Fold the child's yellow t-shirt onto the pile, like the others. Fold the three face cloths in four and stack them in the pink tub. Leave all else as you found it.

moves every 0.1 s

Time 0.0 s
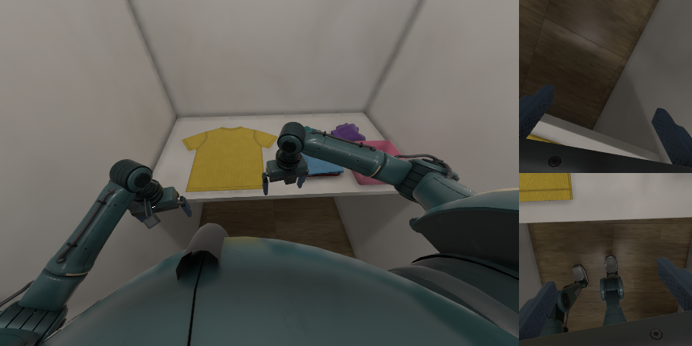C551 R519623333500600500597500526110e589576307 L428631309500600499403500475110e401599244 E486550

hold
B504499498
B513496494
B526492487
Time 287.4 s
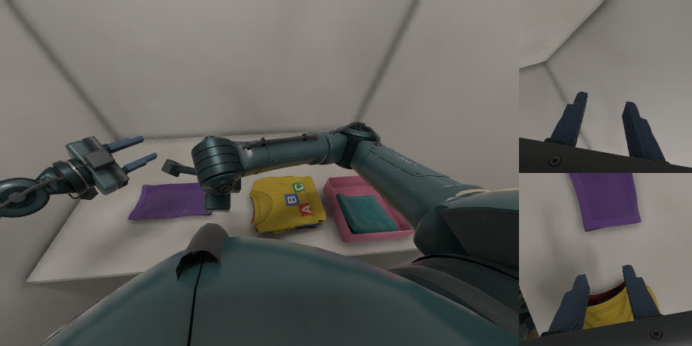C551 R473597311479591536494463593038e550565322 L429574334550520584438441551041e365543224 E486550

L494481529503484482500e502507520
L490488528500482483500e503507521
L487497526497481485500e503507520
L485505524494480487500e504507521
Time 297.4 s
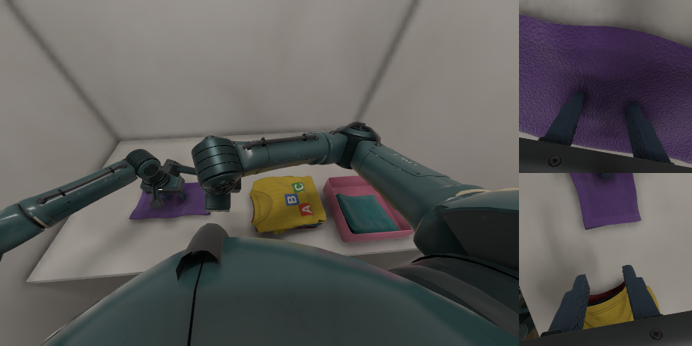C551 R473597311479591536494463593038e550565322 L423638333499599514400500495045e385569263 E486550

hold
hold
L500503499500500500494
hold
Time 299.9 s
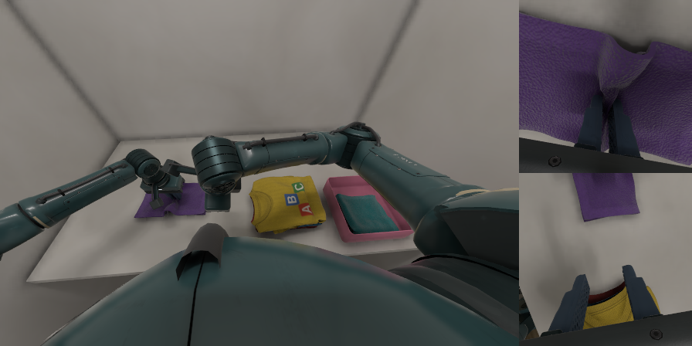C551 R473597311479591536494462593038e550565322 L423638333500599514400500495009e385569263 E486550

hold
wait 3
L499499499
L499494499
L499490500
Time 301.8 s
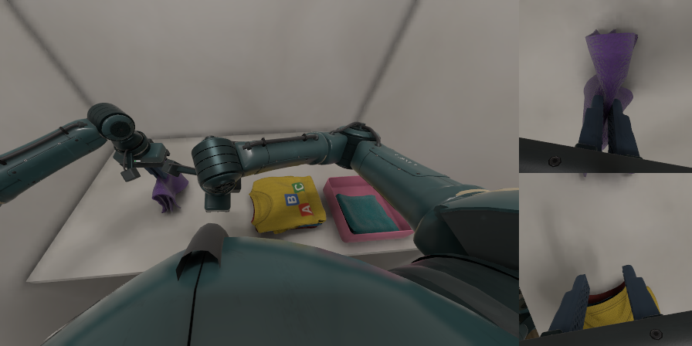C551 R473597311479591536494463593038e550565322 L423606334500599514400500496008e381556264 E486550

L502483503502515503500
L502485504502518504500
L502486505502519504500
L504488506502519504500
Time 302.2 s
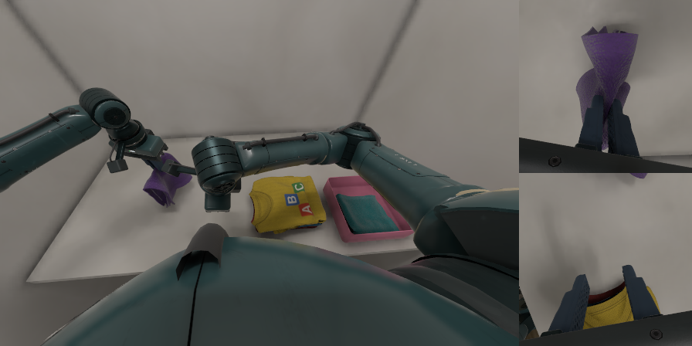C551 R473597311479591536494463593038e550565322 L424599335498599516402495520008e381553266 E486550

L505490507502519504500
L505493507502519504500
L505496508502519504500
L505498508502519504500
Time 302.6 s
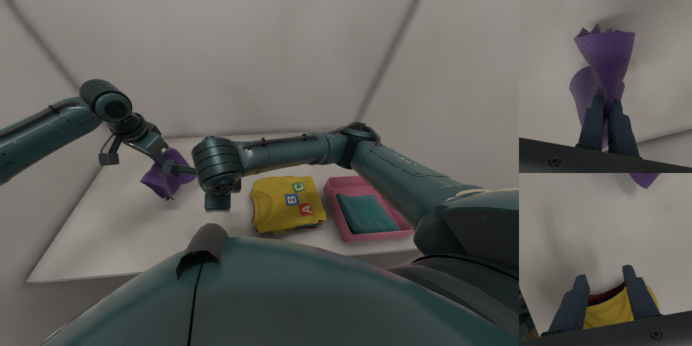C551 R473597311479591536494463593038e550565322 L426596338498598520412489546008e383551268 E486550

L504499509502518505500
L504499510502518505500
L504499511502518505500e504494506
L505500511502518505500
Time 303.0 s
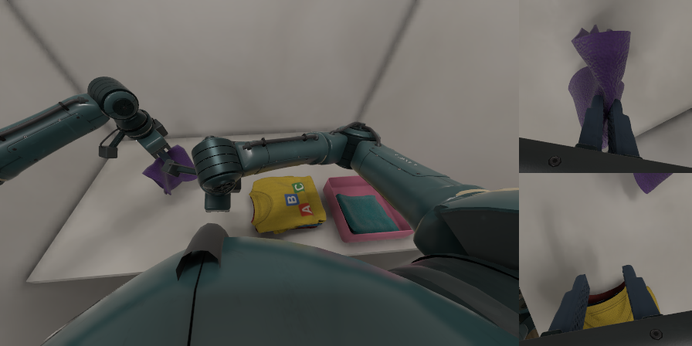C551 R473597311479591536494463593038e550565322 L428596343497597523428482567008e384550270 E486550

L505500512503518506500
L505501513503518506500
L505501514502518505500
L506501514502518505500
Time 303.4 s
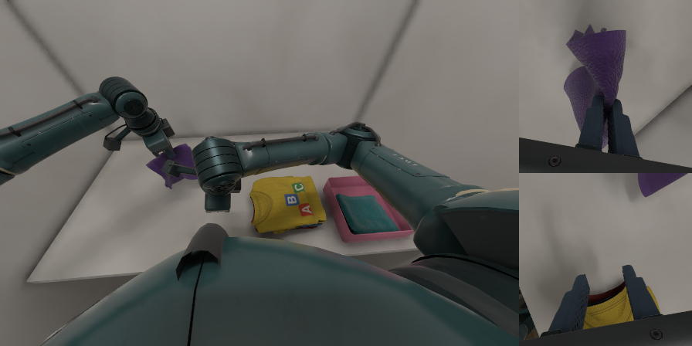C551 R473597311479591536494463593038e550565322 L430596348496596528449474582008e387549273 E486550

L506501515502519506500
L506502516502518506500
L507502517502518505500
L507502518502518505500
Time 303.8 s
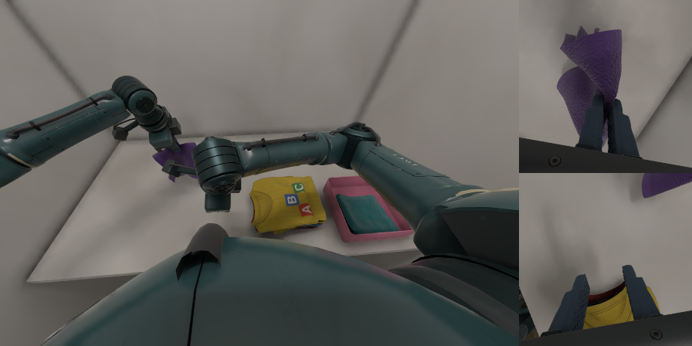C551 R473597311479591536494463593038e550565322 L432597355496595531475469592007e391549277 E486550

L506502517502517505500
L504502510502511504500
hold
L500500500
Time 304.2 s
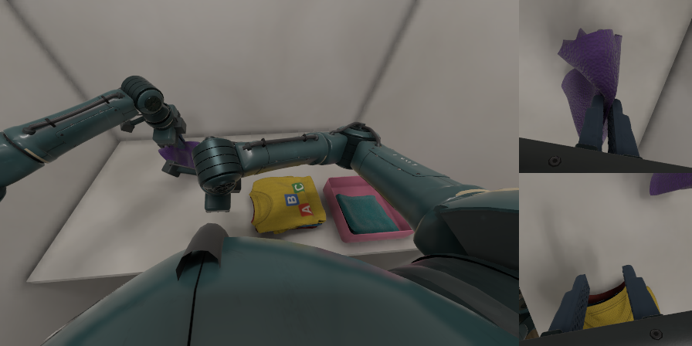C551 R473597311479591536494463593038e550565322 L434598360497594534491466594007e393549279 E486550

hold
hold
hold
hold
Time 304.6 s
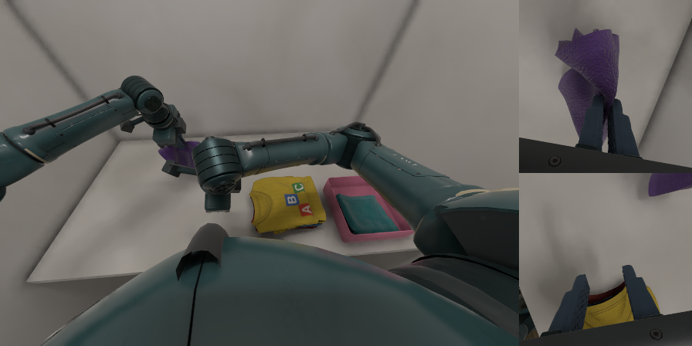C551 R473597311479591536494463593038e550565322 L434598360497594534491466593007e393549279 E486550

hold
hold
hold
hold
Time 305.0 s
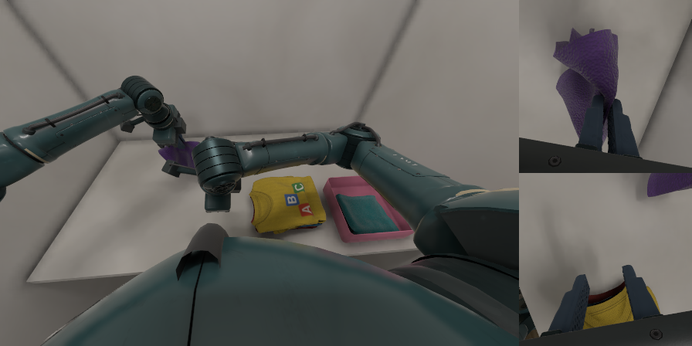C551 R473597311479591536494463593038e550565322 L434598360497594534491466594007e393549279 E486550

hold
hold
hold
hold
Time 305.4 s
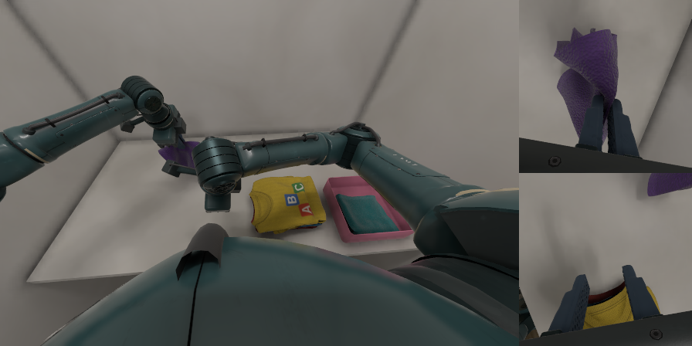C551 R473597311479591536494463593038e550565322 L434598360497594534491466594007e393549279 E486550

hold
hold
hold
hold
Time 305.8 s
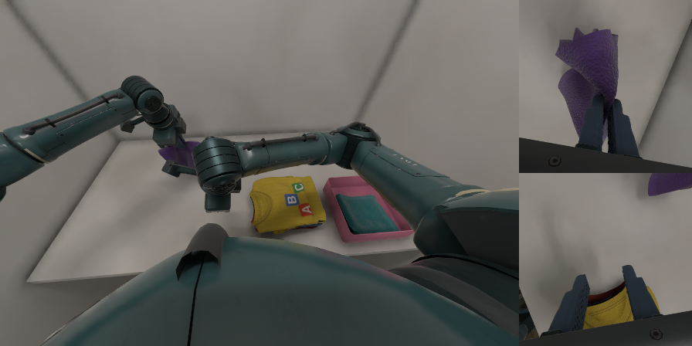C551 R473597311479591536494463593038e550565322 L434598360497594534491466594007e393549279 E486550

hold
hold
hold
hold
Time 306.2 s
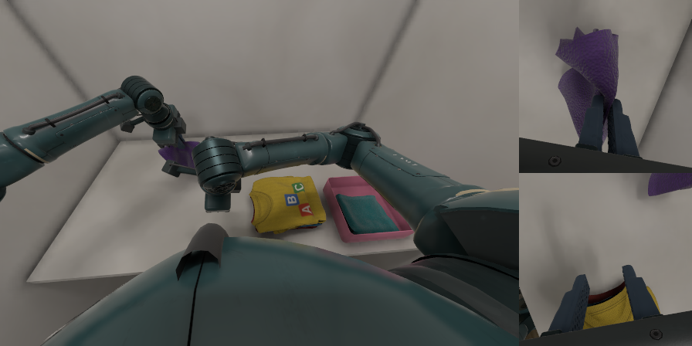C551 R473597311479591536494463593038e550565322 L434598360497594534491466594007e393549279 E486550

hold
hold
hold
hold
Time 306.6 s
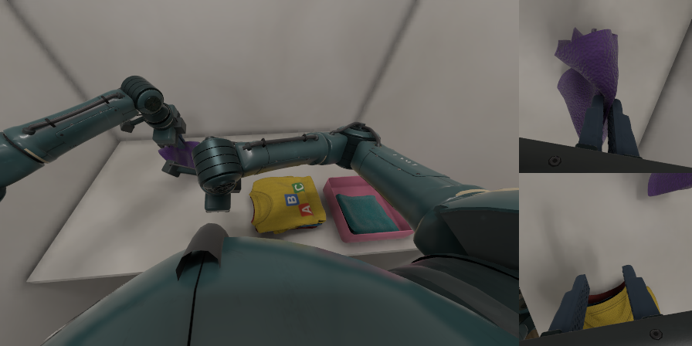C551 R473597311479591536494463593038e550565322 L434598360497594534491466594007e393549279 E486550

hold
hold
hold
hold
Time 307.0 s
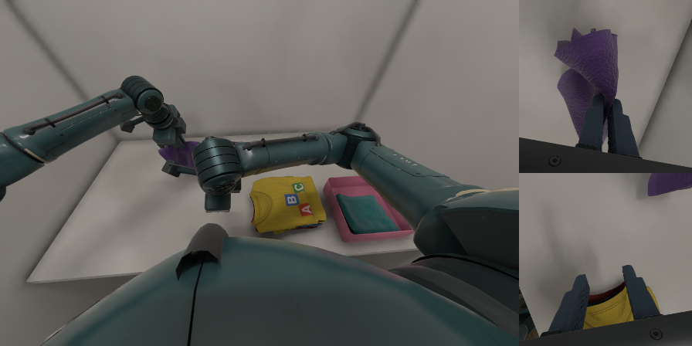C551 R473597311479591536494463593038e550565322 L434598360497594534491466594007e393549279 E486550

L500500499
L500503497503501500500
L500506494507501501500
L501508491509500501500
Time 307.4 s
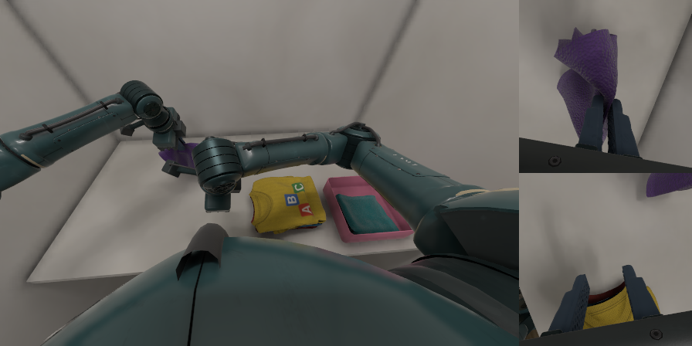C551 R473597311479591536494463593038e550565322 L434599358496592538491461592007e391550277 E486550

L502508490509500501500
L501509490509500501500
L500510489508500500500e489506487
L501510487508500500500e489504487
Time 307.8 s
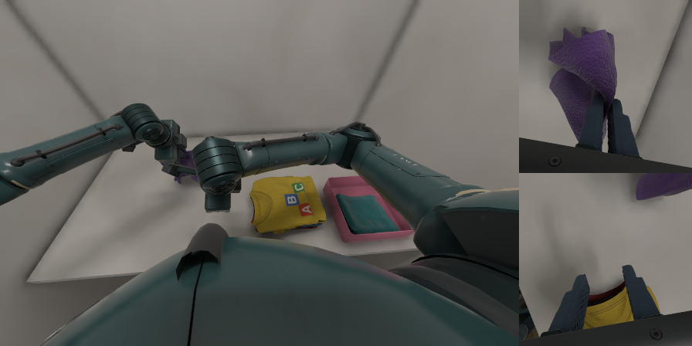C551 R473597311479591536494463593038e551565322 L434603354495587550492450586007e386553272 E486550

L502510485508500501500e490508486
L502511483508500501500e490511484
L501511482508500501500e490511483
L501512482508500500500e491509484
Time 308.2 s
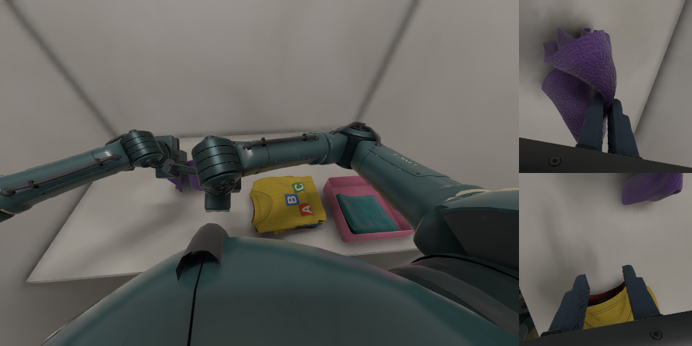C551 R473597311479591536494463593038e550565322 L435607348494581558492442581007e382557265 E486550

L502513482508500500500
L502513482507500501500
L502512482506500501500
L502513482505500500500
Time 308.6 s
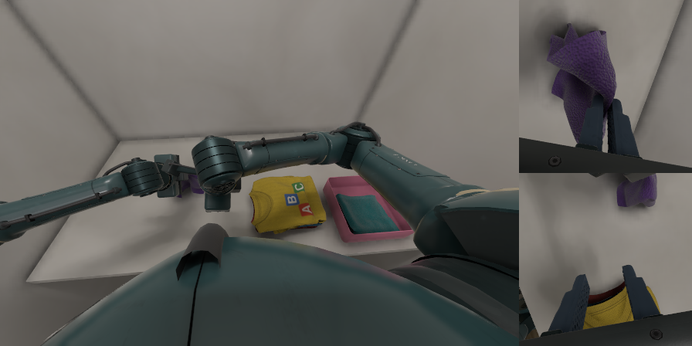C551 R473597311479591536494463593038e550565322 L436613339493574567493433573007e379561259 E486550

L502514483505500500500
L501515483505500501500
L502514484505500501500
L501508490503500500500
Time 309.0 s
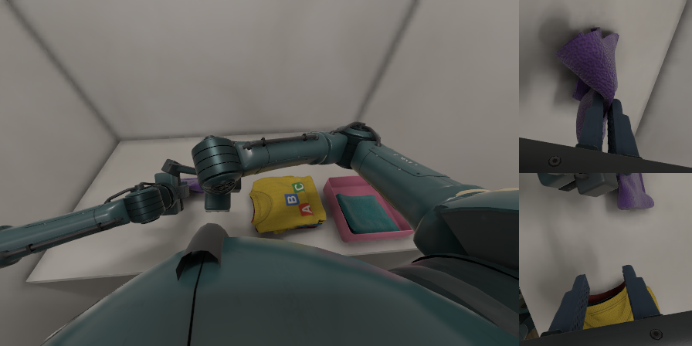C551 R473597311479591536494463593038e550565322 L437619332493569572493428569007e378566253 E486550

hold
hold
hold
hold
L500493495503500500500
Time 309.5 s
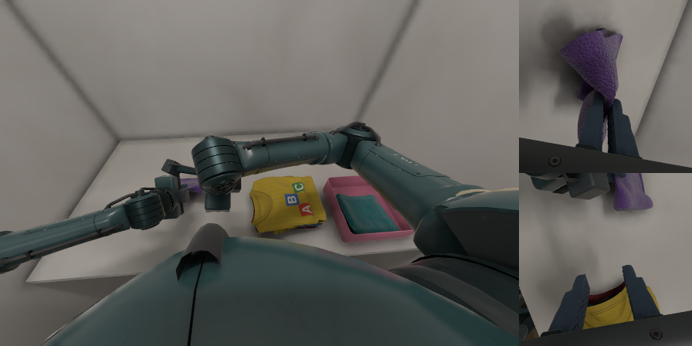C551 R473597311479591536494463593038e550565322 L437619331493569572493427568007e378566253 E486550

L501486487506500501500
L502485474508500501500
L503489464508500501500
L504498459506500500500
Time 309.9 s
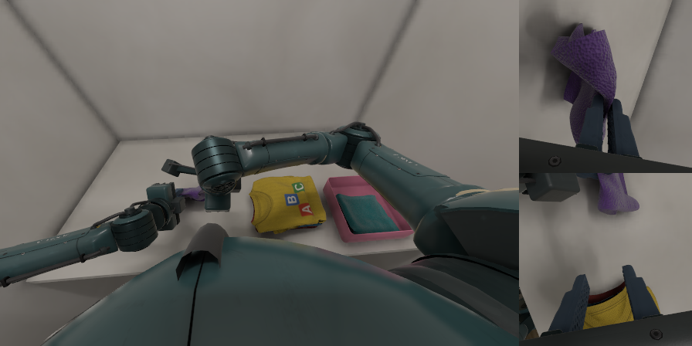C551 R473597311479591536494463593038e550565322 L438614321493561579494421561007e375567246 E486550

L504505460505500500500e495506478
L502505474
L501502491502500500500
hold
